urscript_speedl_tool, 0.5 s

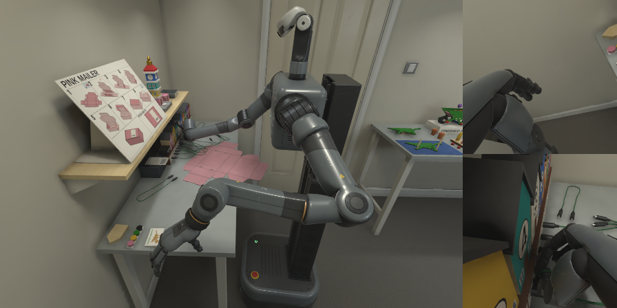R -349 712 1370, -53 85 2, 21 11 97, 0, tips 13 46 105, 24 46 107, 6 45 63, -14 44 57. L -150 569 401, 0 100 0, 94 0 35, 96, tips 17 13 122, 29 -106 123, 6 -107 125, -18 -107 121. Base. Camera 743, 0 51 86, 100 0 0

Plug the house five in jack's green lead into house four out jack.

speedl(in_tool([0.015, -0.011, 0.009, -0.01, 0.04, -0.01]), a=5) # right
rq_move(254) # right
set_thumb([0.003, 0.012, -0.009]) # right
set_index([0.000, -0.010, -0.010]) # right
set_middle([0.000, 0.000, 0.000]) # right
set_ring([0.000, 0.000, 0.000]) # right
speedl(in_tool([-0.005, 0.002, 0.001, 0.00, 0.00, 0.00]), a=5) # left
rq_move(0) # left
set_thumb([0.000, 0.000, 0.000]) # left
set_index([0.000, 0.000, 0.000]) # left
set_middle([0.000, 0.000, 0.000]) # left
set_ring([0.000, 0.000, 0.000]) # left
set_base([-0.001, 0.000, -0.005])
